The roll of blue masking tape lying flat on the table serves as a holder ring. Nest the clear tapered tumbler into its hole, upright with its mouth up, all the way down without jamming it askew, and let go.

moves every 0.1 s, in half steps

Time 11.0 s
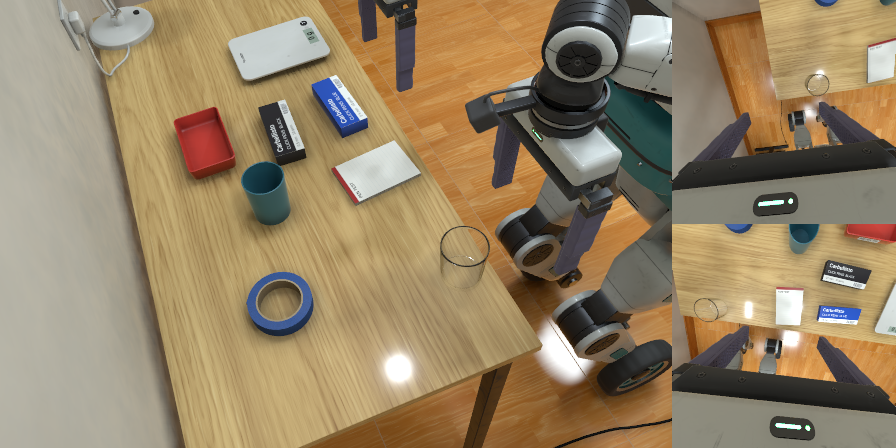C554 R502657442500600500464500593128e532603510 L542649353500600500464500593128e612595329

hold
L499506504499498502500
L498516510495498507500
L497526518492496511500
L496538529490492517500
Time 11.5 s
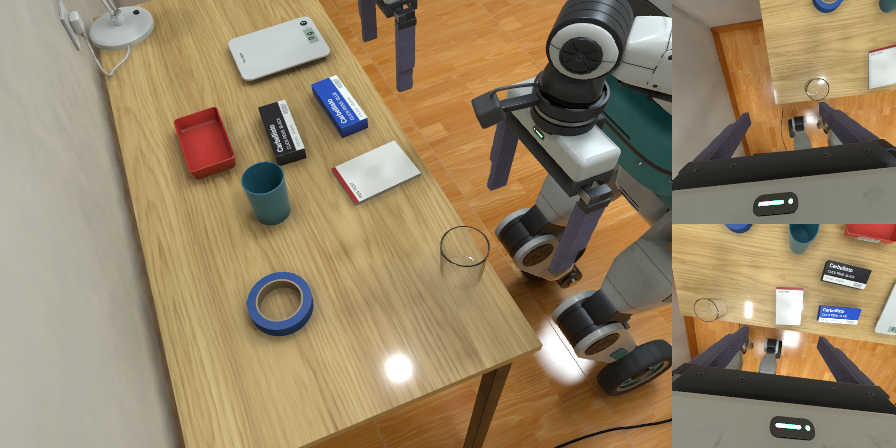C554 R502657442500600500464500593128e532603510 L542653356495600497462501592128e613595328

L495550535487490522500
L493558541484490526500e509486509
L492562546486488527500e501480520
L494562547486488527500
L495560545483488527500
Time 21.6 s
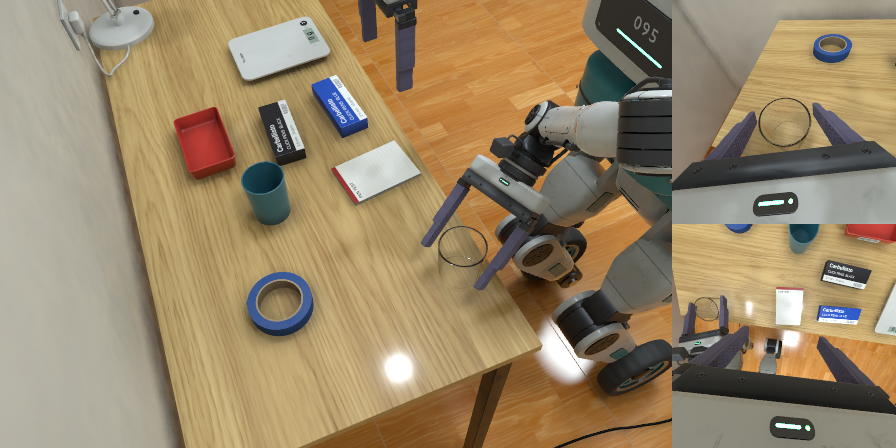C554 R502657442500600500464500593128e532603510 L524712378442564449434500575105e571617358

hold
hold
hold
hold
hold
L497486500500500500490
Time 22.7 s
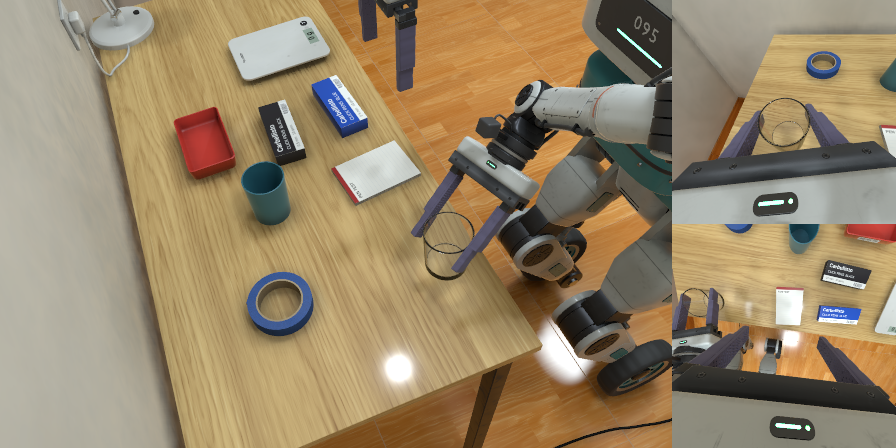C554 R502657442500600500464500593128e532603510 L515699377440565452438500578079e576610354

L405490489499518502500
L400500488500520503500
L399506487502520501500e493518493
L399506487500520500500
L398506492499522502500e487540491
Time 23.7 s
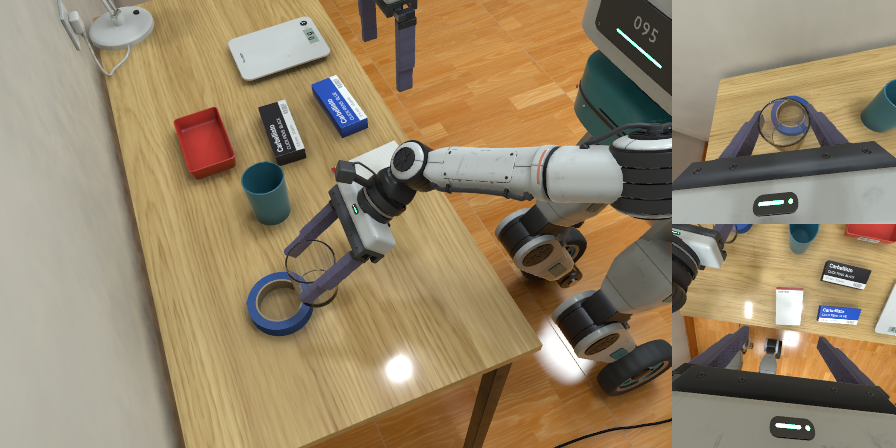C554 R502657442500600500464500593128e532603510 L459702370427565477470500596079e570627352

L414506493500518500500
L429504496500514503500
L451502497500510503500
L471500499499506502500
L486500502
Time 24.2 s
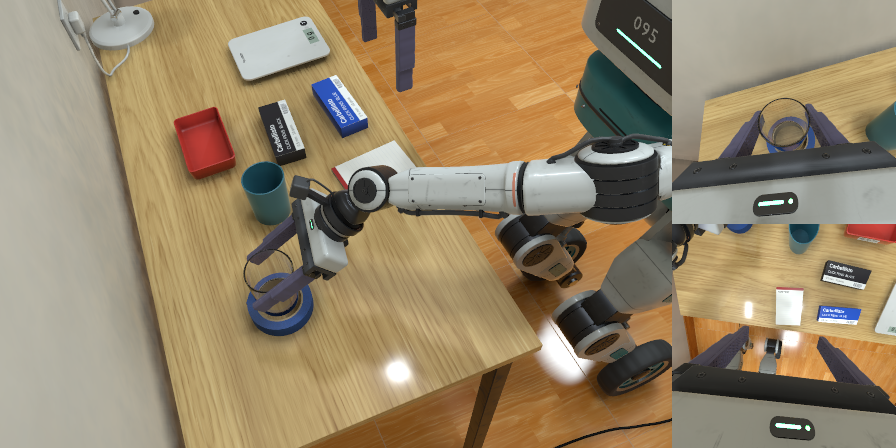C554 R502657442500600500464500593128e532603510 L444703369425564485480500598079e565639359

L493500503
hold
hold
hold
L502500501
L500504503
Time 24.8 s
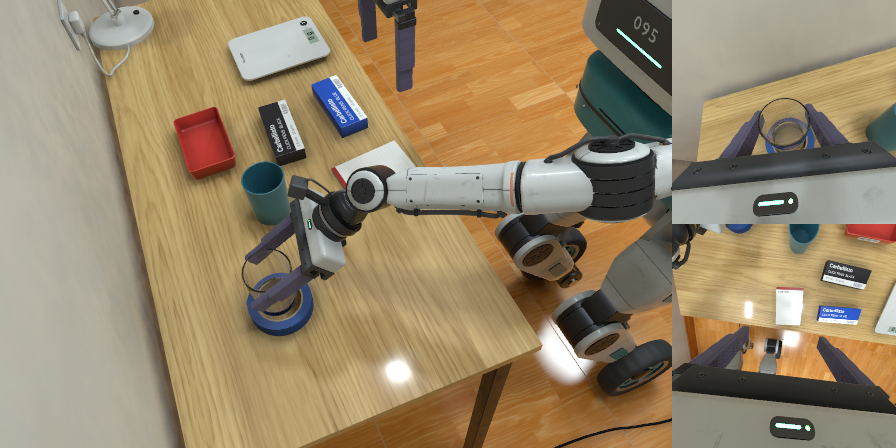C554 R502657442500600500464500593128e532603510 L444703369425564485480500598079e565640361

L500508503
L500510503
L500510500
L500510500
L500510500
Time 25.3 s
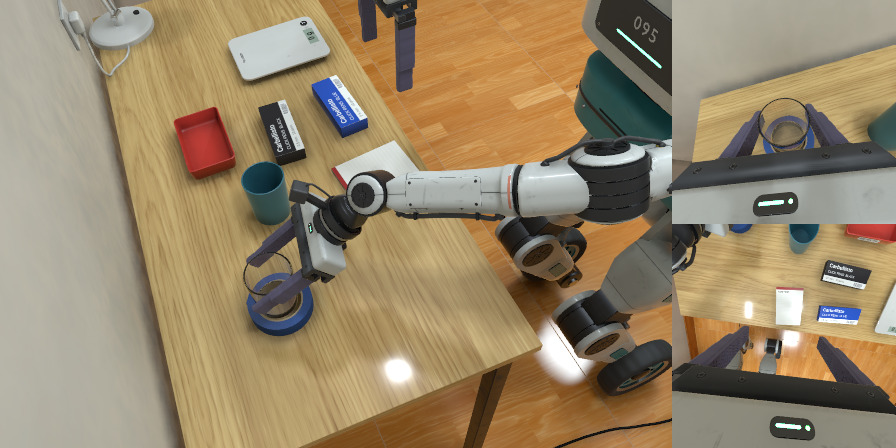C554 R502657442500600500464500593128e532603510 L444706369425564485480500598079e564642361

L502510501
L502510501
L502510501
L500510500
L500508500
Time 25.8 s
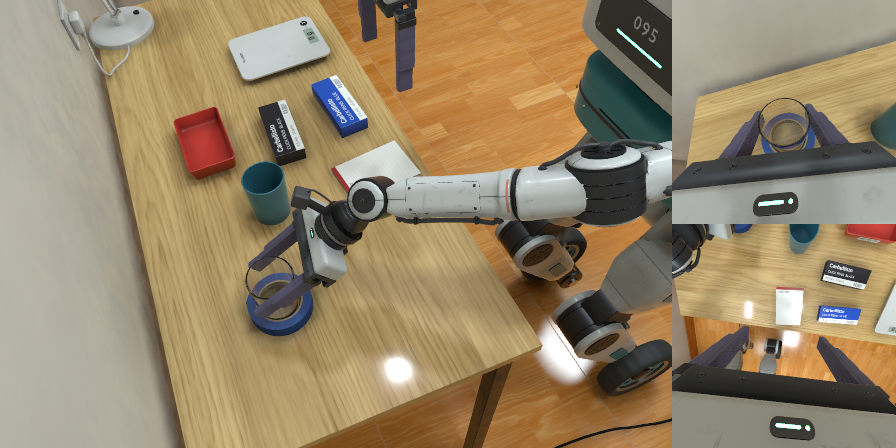C554 R502657442500600500464500593128e532603510 L444709369425564485480500598079e564644362

L500508500
L500510500
L500510500
L500506500
L502502501
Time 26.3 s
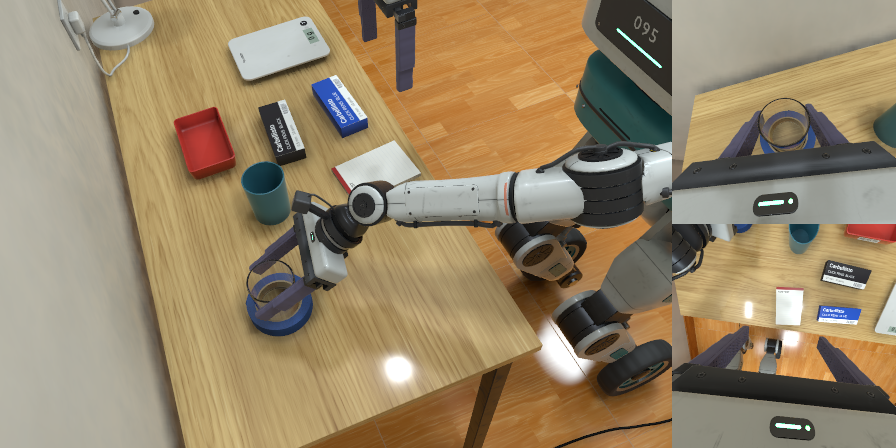C554 R502657442500600500464500593128e532603510 L444712369425564485480500598079e564645363

hold
hold
L500504500501502498521
hold
L502504501500500500500
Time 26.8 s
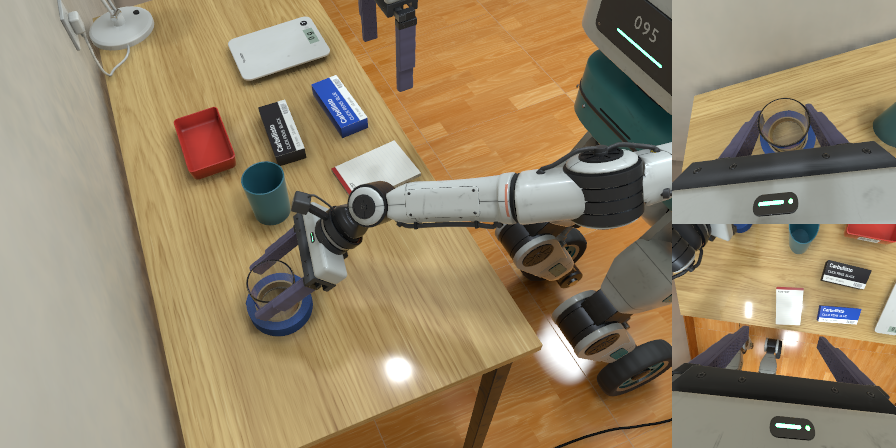C554 R502657442500600500464500593128e532603510 L444712369425564485481500598079e564646363

hold
hold
hold
L500492500500500500528
L503482500
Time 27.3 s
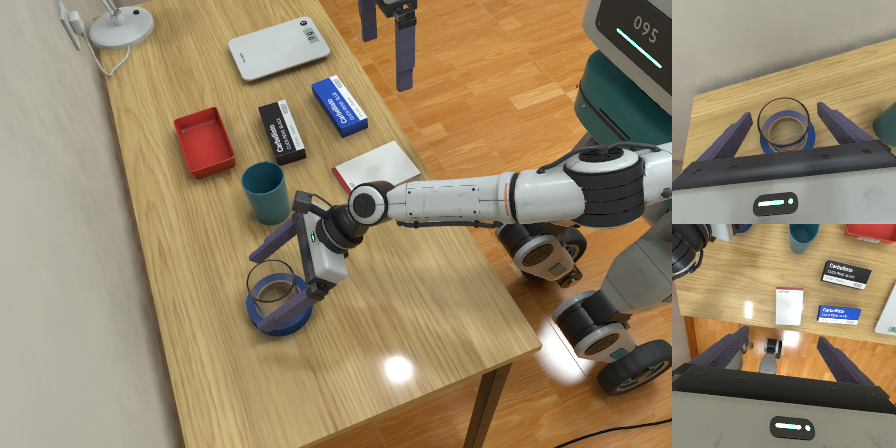C554 R502657442500600500464500593128e532603510 L444711370425564485481500598128e564645362

L507466500
L512452501
L513436502
L515426503
L515428503
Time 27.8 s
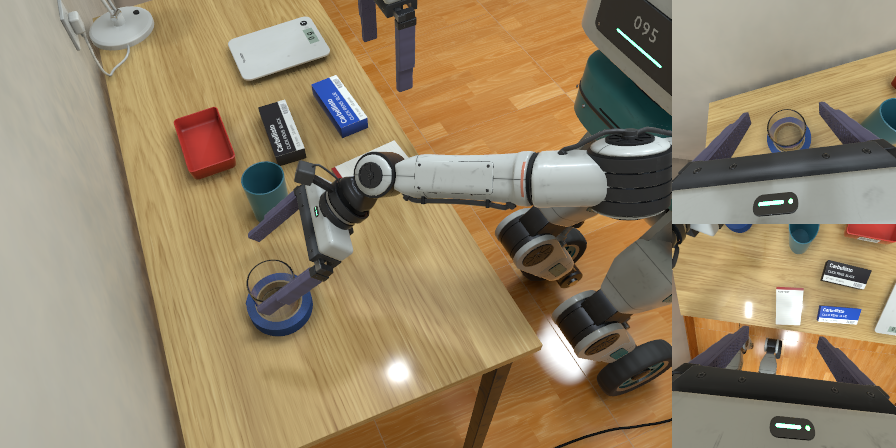C554 R502657442500600500464500593128e532603510 L447695370425564485481500598128e567634357

L513438502
L509452501
L506468502
L504482501
L502494501
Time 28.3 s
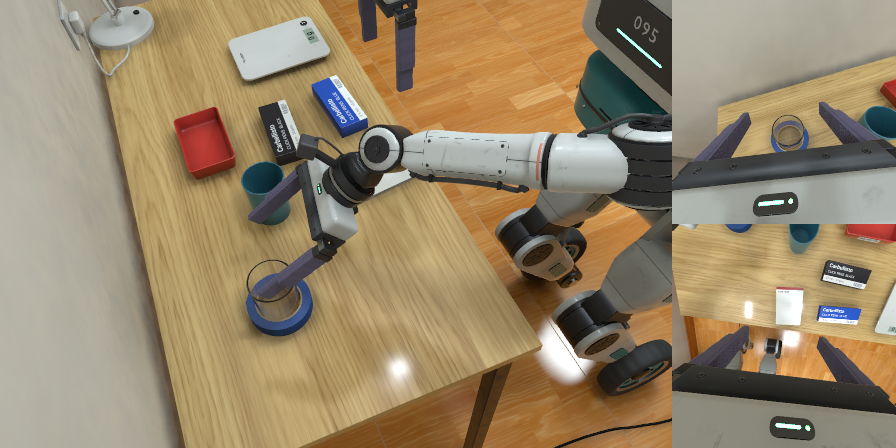C554 R502657442500600500464500593128e532603510 L450685370425564485481500598128e569626354

hold
hold
L500500500
hold
hold
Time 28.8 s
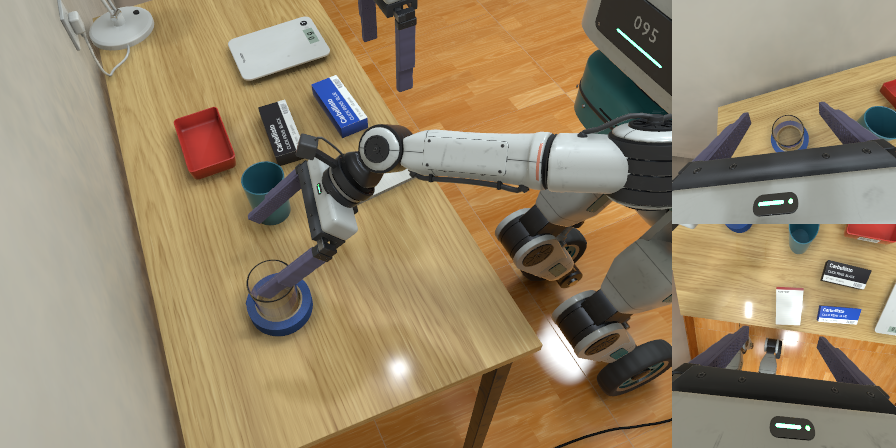C554 R502657442500600500464500593128e532603510 L450685371425564485481500598128e569626354

hold
hold
hold
hold
hold
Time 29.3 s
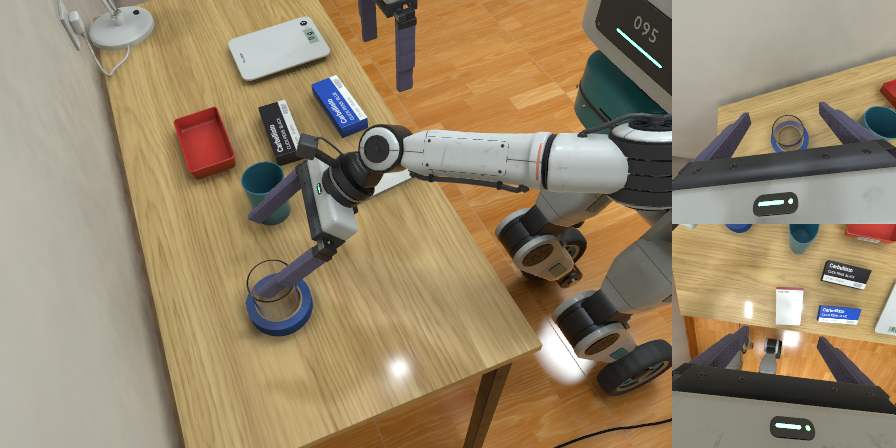C554 R502657442500600500464500593128e532603510 L450685371425564485481500598128e569626354

done
